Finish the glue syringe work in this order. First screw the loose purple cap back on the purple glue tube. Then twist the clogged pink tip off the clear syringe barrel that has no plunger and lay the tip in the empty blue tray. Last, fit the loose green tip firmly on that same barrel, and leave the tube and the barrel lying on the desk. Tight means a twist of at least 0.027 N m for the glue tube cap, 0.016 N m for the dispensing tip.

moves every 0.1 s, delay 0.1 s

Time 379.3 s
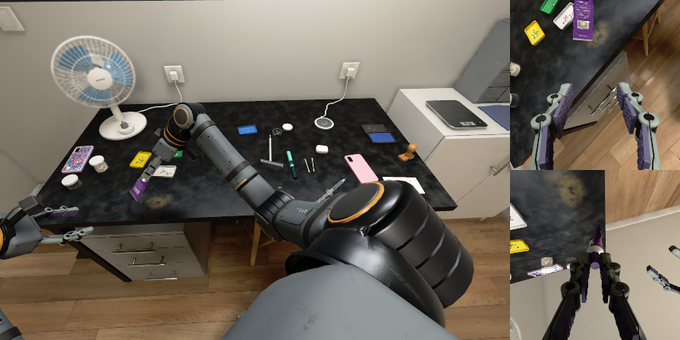C548 R420628353433571478498468405012e511616312 L391630318526574563570530436056e433614229

R461491440482491505500
R467490448486492504500
R472491458491495503500
R479493468495497502500
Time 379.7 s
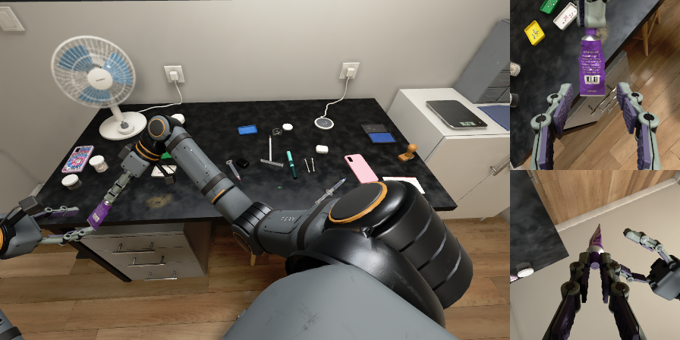C548 R407625335433561458508450414012e503616306 L391630318526574563570530436056e433614229

R484494476
R489495484
R492496489
R496498494 L501499499
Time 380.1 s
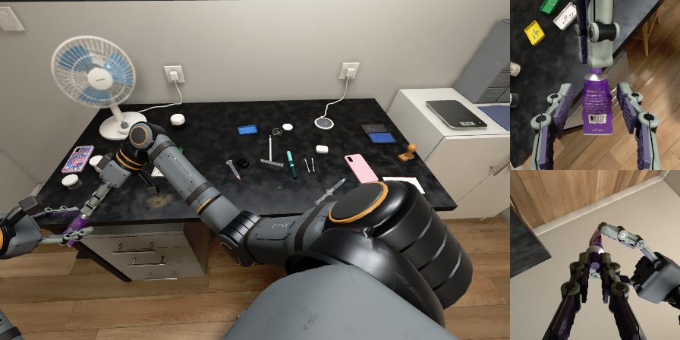C548 R400623325433558454511447416012e497615300 L391630318526574563570530436056e433614230

hold
hold
hold
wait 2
R501500500
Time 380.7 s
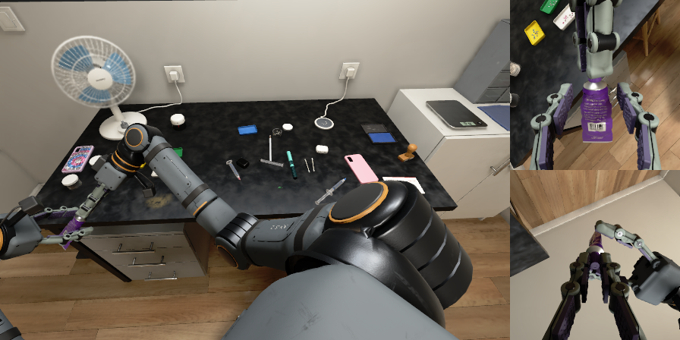C548 R399623324433558454511447416012e496615300 L391630318526574563570530436056e433615229

hold
hold
hold
L501499499501500500474
hold
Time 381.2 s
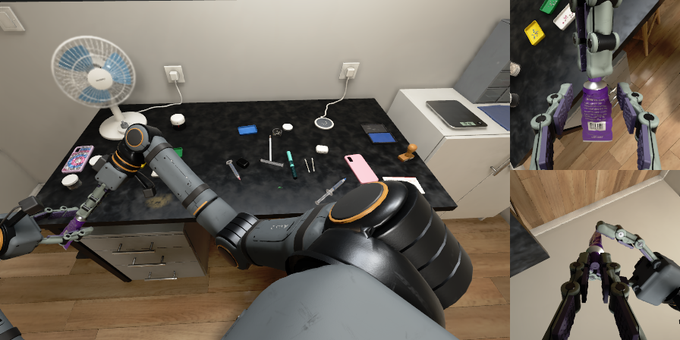C548 R399623324433558454511447416012e496615300 L391630318526573563570530436056e433615229

hold
hold
hold
hold
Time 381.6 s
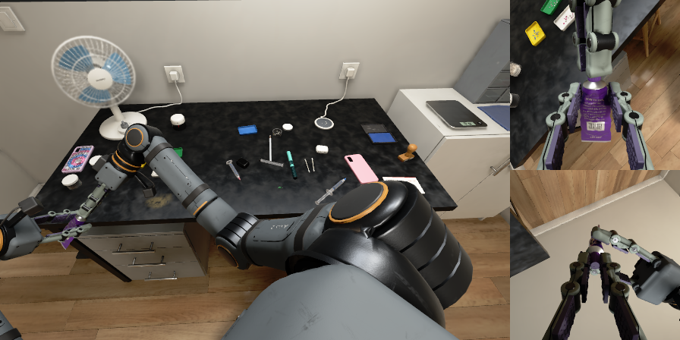C548 R399623324433558454511447416012e496615300 L391630318526573563570531436034e433615229

R501499499499501500500
R501498499496503497500
R501498499492507495500
R501498499490509493500
